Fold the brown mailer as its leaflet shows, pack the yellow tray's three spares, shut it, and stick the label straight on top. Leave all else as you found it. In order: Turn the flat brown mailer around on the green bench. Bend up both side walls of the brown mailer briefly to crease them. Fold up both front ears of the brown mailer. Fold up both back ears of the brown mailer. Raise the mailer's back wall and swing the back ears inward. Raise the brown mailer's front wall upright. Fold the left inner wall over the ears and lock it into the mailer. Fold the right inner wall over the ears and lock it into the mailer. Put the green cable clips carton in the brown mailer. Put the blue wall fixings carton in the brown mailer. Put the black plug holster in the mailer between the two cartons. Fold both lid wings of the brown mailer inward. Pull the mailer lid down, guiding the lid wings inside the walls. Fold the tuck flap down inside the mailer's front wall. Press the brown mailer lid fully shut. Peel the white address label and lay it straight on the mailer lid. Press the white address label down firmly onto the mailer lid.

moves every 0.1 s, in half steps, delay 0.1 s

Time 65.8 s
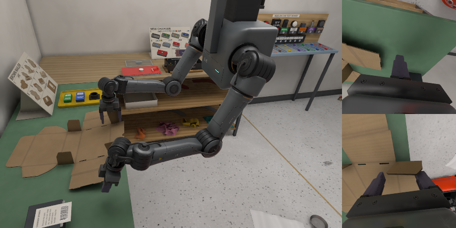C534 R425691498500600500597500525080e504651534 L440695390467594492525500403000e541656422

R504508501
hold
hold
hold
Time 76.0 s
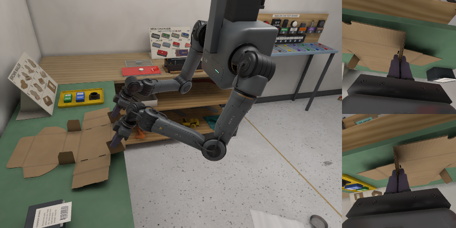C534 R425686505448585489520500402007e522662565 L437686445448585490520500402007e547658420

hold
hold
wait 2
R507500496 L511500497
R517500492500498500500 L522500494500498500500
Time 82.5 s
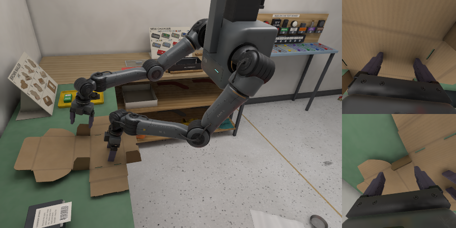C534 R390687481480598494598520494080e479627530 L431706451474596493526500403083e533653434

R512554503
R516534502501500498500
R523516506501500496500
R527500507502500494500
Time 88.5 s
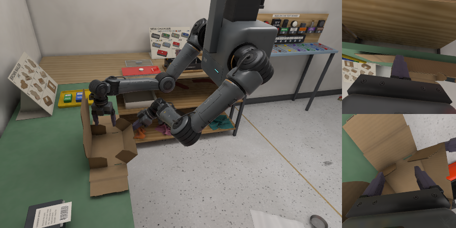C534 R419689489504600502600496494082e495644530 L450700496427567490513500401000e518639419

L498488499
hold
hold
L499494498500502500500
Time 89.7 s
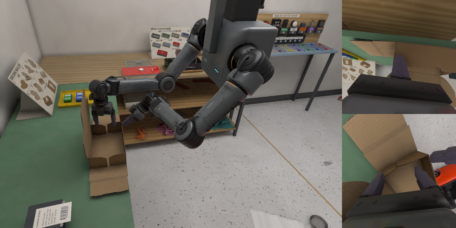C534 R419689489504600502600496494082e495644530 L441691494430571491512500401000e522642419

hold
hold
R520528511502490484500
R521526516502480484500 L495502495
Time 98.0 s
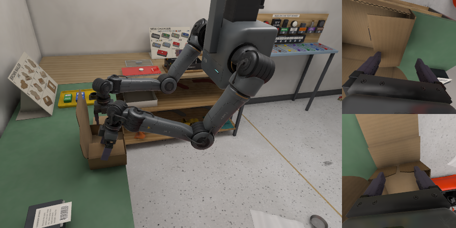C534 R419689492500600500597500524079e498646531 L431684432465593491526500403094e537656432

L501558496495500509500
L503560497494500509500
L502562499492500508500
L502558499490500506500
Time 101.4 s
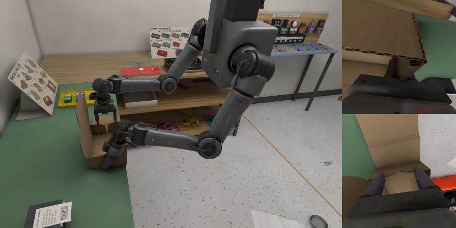C534 R419689492500600500597500524079e498646531 L429704431456589485526497403015e543656421

hold
L512528503
L510520503
L510512503
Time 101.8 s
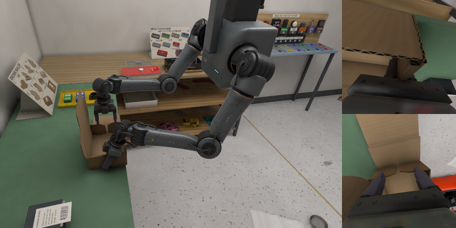C534 R419689492500600500597500524079e498647531 L430704431457589485526497403014e543657422

L508506502
hold
hold
R509512505
R507500506501500498460
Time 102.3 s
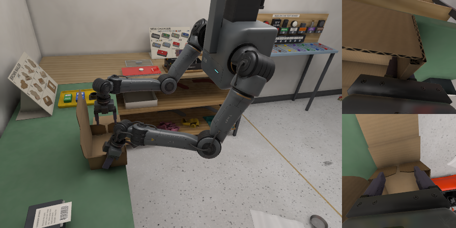C534 R419689492500600500597500525079e498646531 L430704431457589485526496403015e543657422

R498478522500500500460 L506506502
R487460540500504500460
R484468545500514500460
R486488544500526500460
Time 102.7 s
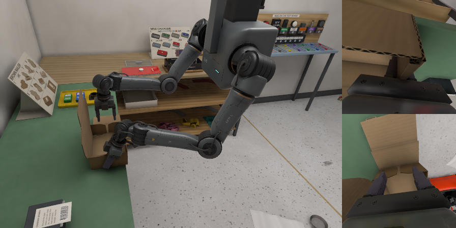C534 R418683498500600500598500522057e497646531 L431704431457589485526496404015e543657422

R488502544502534501460
R489506543502536501460
R489506541500534500500
R487506540500534500500
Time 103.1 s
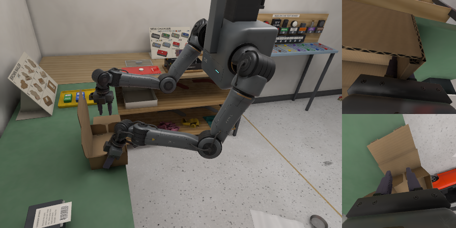C534 R415683507500600500600500497025e497647536 L431704431457589485526496404015e543657421

R488508538500536500500
R488510536498536501500
R489510534497534503500
R490510530497534505500
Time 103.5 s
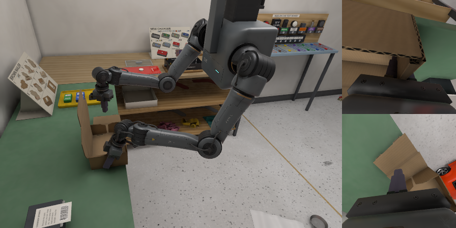C534 R412685516499600499595500470000e497649540 L431704431457589485526496403015e543657421

R491510527494534507500
R491512525494534507500
R492514523492532508500
R492514521491532510500
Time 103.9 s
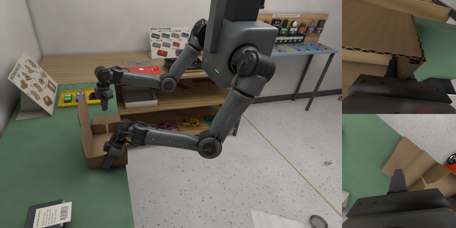C534 R410687521494600495584503446000e500651543 L431704431457589485526496403015e543657422

R492514521492534508500
R490512520494532509500
R492512523493532511500
R492514521491534510500
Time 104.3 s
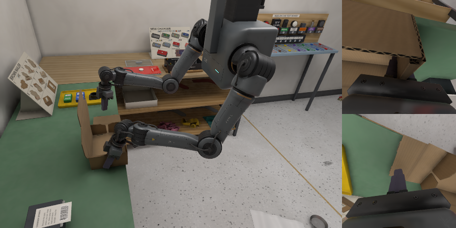C534 R408690526485599492568504427000e504654546 L431704431457589485526496403015e543657422

R492514521491534510500
R492512523491532510500
R492512523492532508500
R492514521492532508500
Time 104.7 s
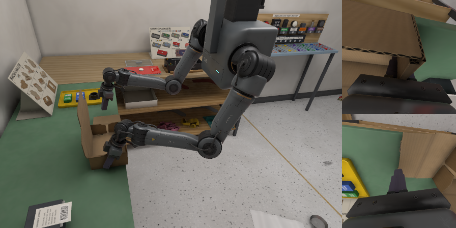C534 R406692530475596490547503412000e508657549 L431704431457589485526496403015e543657422

R492512521494530509500
R493510519494526509500
R497506512497516505500
hold
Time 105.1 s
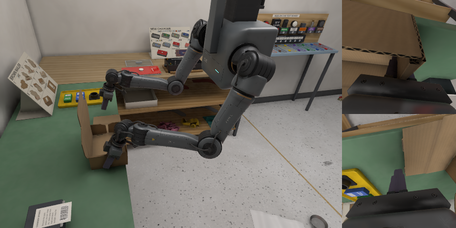C534 R404695534468594491527500404000e510658551 L431704431457589485526496403015e543657422

hold
hold
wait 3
R498500501
hold
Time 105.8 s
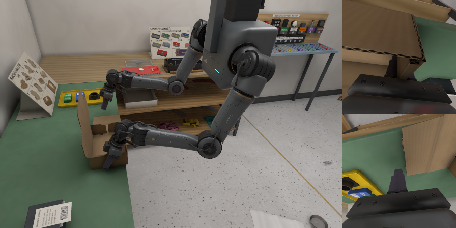C534 R404695534467594491526500403000e510658551 L431704431457589485526496403015e543657422

hold
hold
R501516496500498500500
R500534494
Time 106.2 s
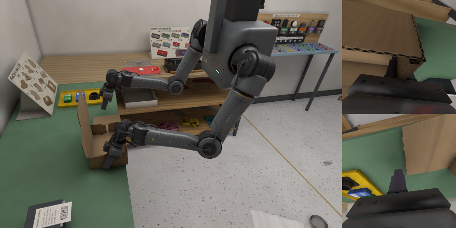C534 R403695534467594491526500403000e510658551 L431704431457589485526496403015e543657422

R502546494500498500500
R503546497
R503534497
R503520495
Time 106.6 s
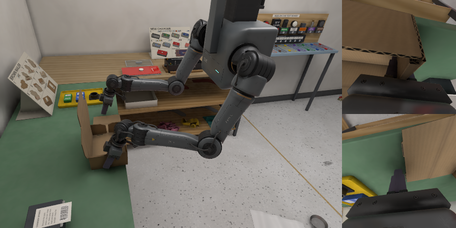C534 R403704533467594491527500404000e511658551 L431704431457589485526496403015e543657422

R504510493
R505504491
R504498493
R503494495
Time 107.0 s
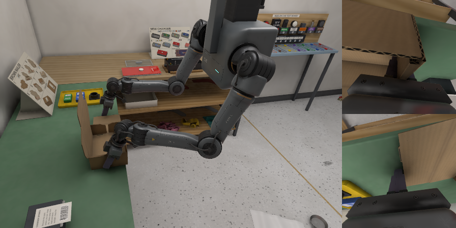C534 R404706531467594491527500404000e511658551 L431704431457589485526496403015e543657422

R503484497
R503474497
R502462494
R503452490
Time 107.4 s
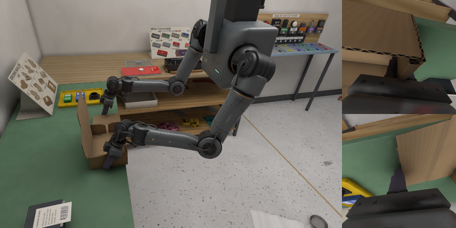C534 R404702530467594491527500404000e511658551 L431704431457589485526496404014e543657422

R505444481
R510440470
R514442456
R516450446
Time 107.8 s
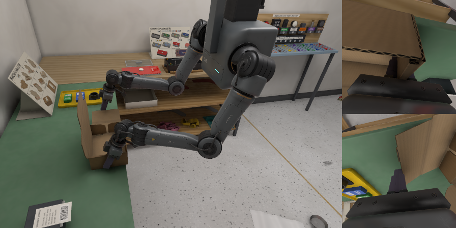C534 R405689525467594491527500404000e510658550 L431704431457589485526496404014e543657421

R518458439
R520466433
R521476429
R521484429
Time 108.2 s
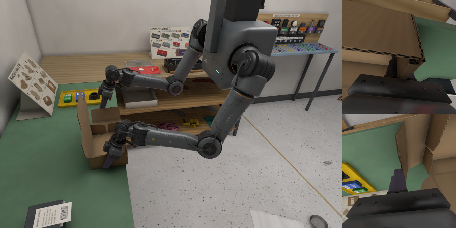C534 R409680512467594491527501404000e507656548 L431704431457589485526496404014e543657421

R520490433
R520496435498500499540
R517500443498500499540
R516502455500500500540
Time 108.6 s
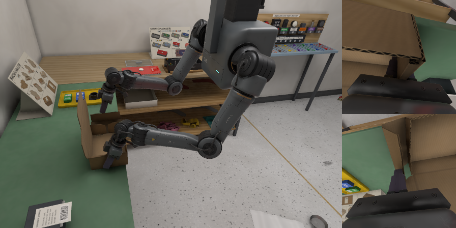C534 R413677497467594491527500404000e506655545 L431704431457589485526496404014e543657421

R512504470500500500540
R507506481500500500540 L502506501
R505508491500500500540
R502508499498500499540
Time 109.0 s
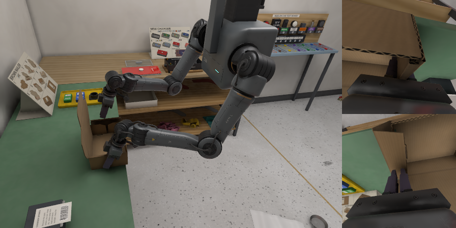C534 R415678491467594491527500404019e505655544 L430704431457589485526496403014e543657421

R502508501498500499540
R502508501500500500540
R502510501500500500532
R501514502
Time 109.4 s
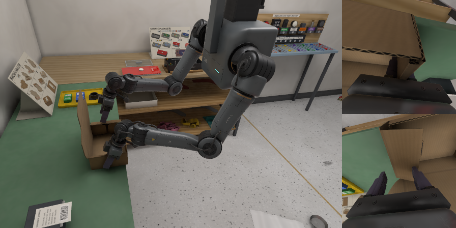C534 R415680491467594490527500404084e506655544 L430704431457589485526496403014e543657421

R499522502499500502500
R499534502500500506500
R498548501500500508500
R495556503499500510500
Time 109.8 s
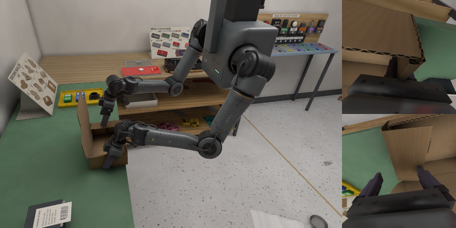C534 R415685491464593490527500404094e508656546 L430704431457589485526496403014e543657421

R496558501501498513500
R498562501503500513500
R499558502506500510500
R499542504506500508500
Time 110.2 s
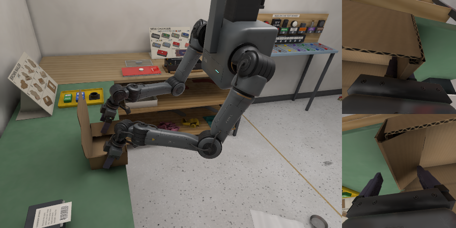C534 R414698490456589490527502404094e510658550 L431704431457589485526496404014e543657421

R499522502
hold
hold
hold
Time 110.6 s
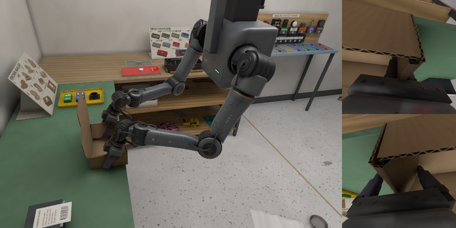C534 R414702490454588491527505404094e510658551 L431704431457589485526496403014e543657421

R501500502500500500460
R501500502500500500460
R501500502500500500460
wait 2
R499498504500500500460
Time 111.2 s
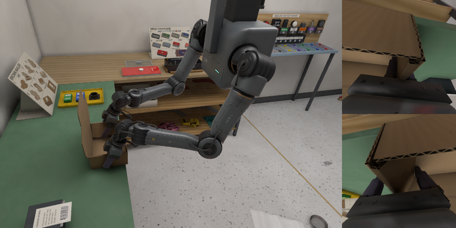C534 R414702490454588491527505404068e510658551 L431704432457589485525496403015e543657421

R498498501500500500460
R500500500500500500460
R502500501500500500461
hold
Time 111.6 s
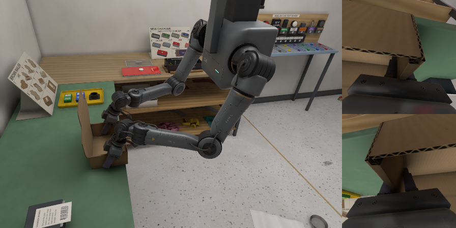C534 R413701490454588491527504404015e510658551 L431704431457589485526496403015e543657421

hold
R502502501504500501500
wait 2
R502510501504500501506
R502520501
R504530501
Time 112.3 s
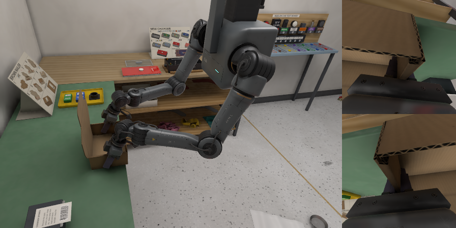C534 R413701491454588490527503404013e511658550 L431704431457589485526496403014e543657421

R508540502
R510546503
R510540503506500502506
R510538503
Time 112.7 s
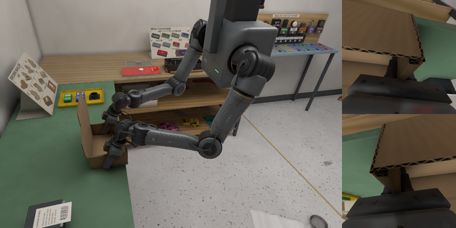C534 R413704491454588490527503404015e511658550 L430704431457589485526496403014e543657421

R510534503
R510526503
R508520502
R508512502
R506504502
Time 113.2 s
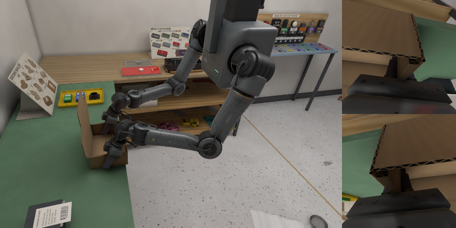C534 R414704491455589491527504404015e511658550 L430704431457589485526496403014e543657421

hold
R504504501
hold
hold
R496502499501498502490 L493506496498498501490
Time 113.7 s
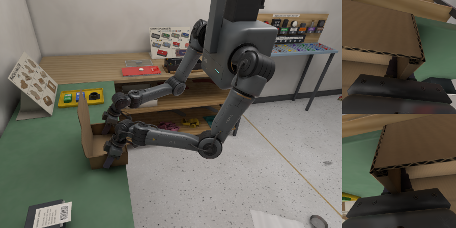C534 R414704491455589491527504404015e511658550 L430704431456589485525496403014e543657421

R486502496 L485504494
R479500494501500502500 L479502492498500501500
R475498493 L475500493
R477496494499500502500 L479498494498502499500
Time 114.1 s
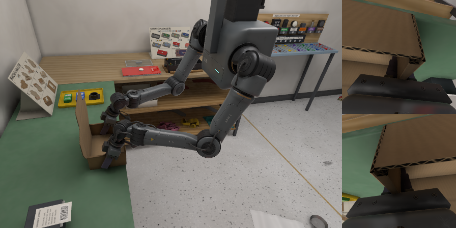C534 R411704490456589491527503404014e508657547 L427704430457589486525497403014e540655422

R481496495502500501530 L483498495498502499530
R488496499
L496498499
hold
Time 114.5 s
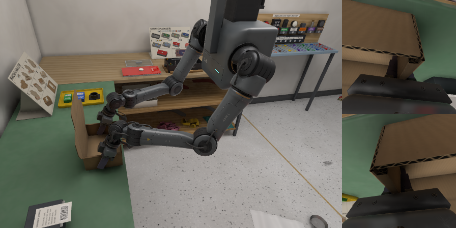C534 R407703489456589490526502404027e506656546 L424704430456589487525498403026e538654423

hold
hold
R498498499 L498498499
R500484500 L500484500
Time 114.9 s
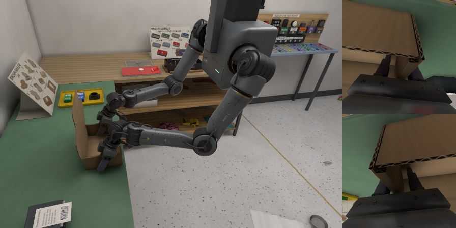C534 R408704489455589491526503404044e506656546 L424704430456589486525497403044e537654422

R500466500 L500466500
R502442501 L502442501
R508422502 L506422502
R521412508 L521412506
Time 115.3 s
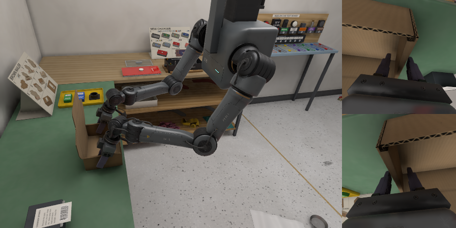C534 R408693489455589491526503404044e505655547 L425694430456589486525497403044e537654424

R539414510 L541414511
R560430516 L559430518
R571448519 L570446519
R562468517 L562466517
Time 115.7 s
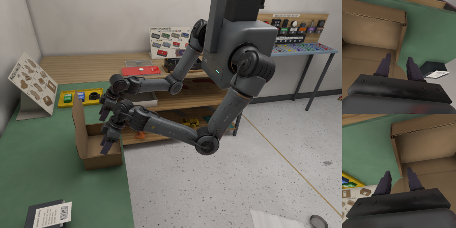C534 R418676492455589491527503404044e508657554 L435676432456589486525497403044e544658428

R541482511 L543482511
R519492505 L519494505
hold
hold
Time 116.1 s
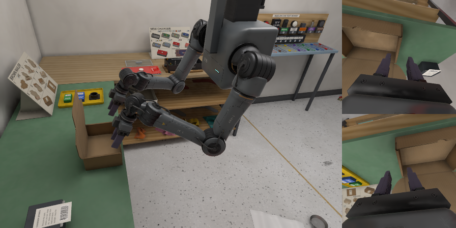C534 R426672494455589491526504404044e510658557 L442672435456589486525497403044e548660428

L500500500
hold
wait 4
L496500499
R498500499 L494498498
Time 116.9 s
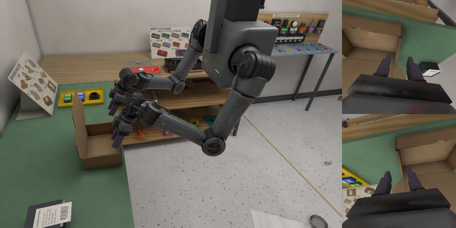C534 R426672494455589491526504404044e510658557 L442672434456589486525496403044e547660429

hold
hold
hold
B500499501
B498497505
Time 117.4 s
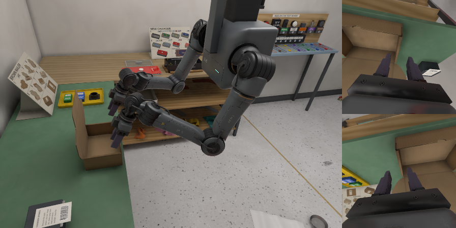C534 R425672494455589491527503404044e510658557 L442672434456589486525496403044e547660429

R500500500 B496494512
L501502502 B493490520
B491486529
B488482536
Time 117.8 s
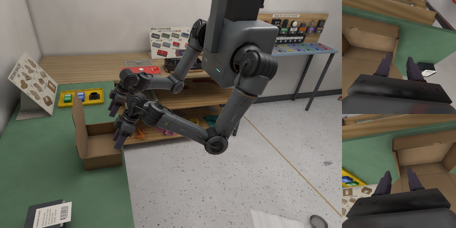C534 R428672490456589488532504405044e508658558 L447672432457589483530496405044e553660432

B486478543
B484474550
B482471557
B480468562
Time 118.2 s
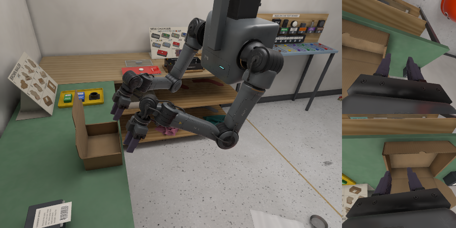C534 R434672481458589482546504411044e504658560 L463672427460589477544497410044e567660443

B479466567
B478464571
B477462575
B476460578
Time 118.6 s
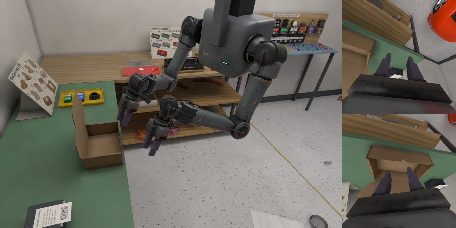C534 R447672471463589473564504423044e497658563 L486672423466589469563497422044e584660462

B476458579
B476458580
B476458582
B475458581
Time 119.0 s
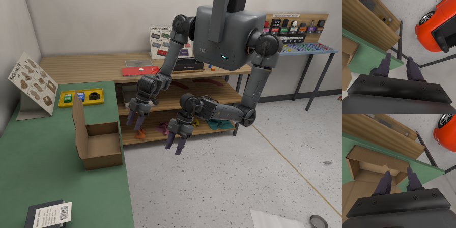C534 R463672462471589465581504442044e489658564 L513672426475589462580497440044e598660488

B475459579
B476460577
B478462575
B479464571
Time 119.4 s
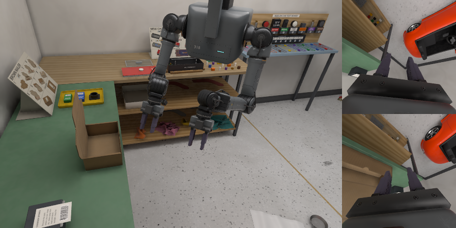C534 R480673458480589459593504463044e481658563 L537672435485589457592497461044e605660515

B479466566
B480468561
B483472555
B485475549
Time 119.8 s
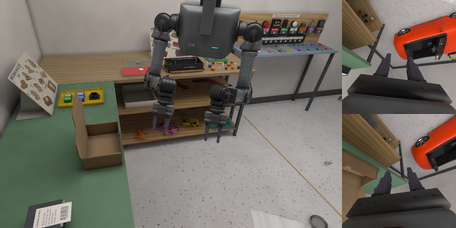C534 R494673458488589456598504481044e475658561 L554673447493589455598497479044e606660538

B487479542
B488483535
B491487527
B493493520
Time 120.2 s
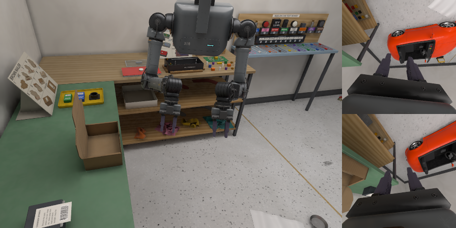C534 R502673459493589455600504492044e472658559 L563672454499589454599497490044e605660551

B495497511
hold
hold
hold
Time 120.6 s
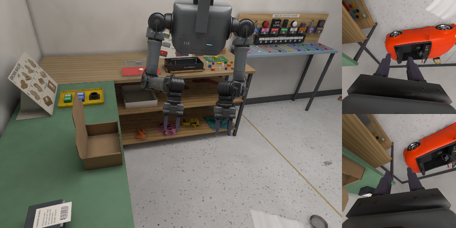C534 R504672459494589455600504494044e472658560 L566672456500589454600497492044e605660553

hold
hold
hold
hold
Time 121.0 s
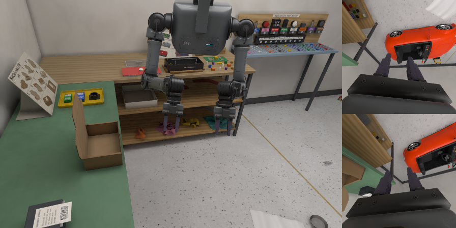C534 R504672459494589455600504494044e472658560 L566672456500589454600496492044e605660553

hold
hold
Re494496494
hold
Re491494489
